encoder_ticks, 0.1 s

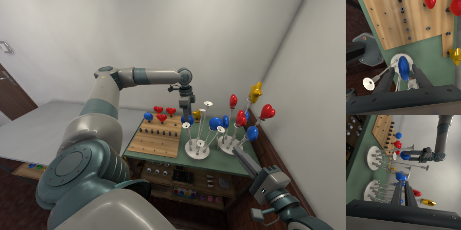R joints 10 2 -24 138 -141 66 -106, 500 86 240, 52 84 -12, 6 10 99, 9. L joints 100 68 -97 112 102 -82 -18, 533 367 204, 2 -21 -98, 88 47 -8, 62. Torso joints 702. Base. Head 46 38. Camera 114 65 650, 54 57 -62, 72 -69 0
2166,2073,1778,3616,449,2802,847,9,3181,2824,944,3319,3206,1120,1838,62,702,0,0,2048,2573,2480

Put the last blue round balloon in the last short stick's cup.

2166,2073,1778,3616,449,2802,847,10,3193,2826,948,3316,3216,1106,1836,62,702,0,0,2048,2572,2480
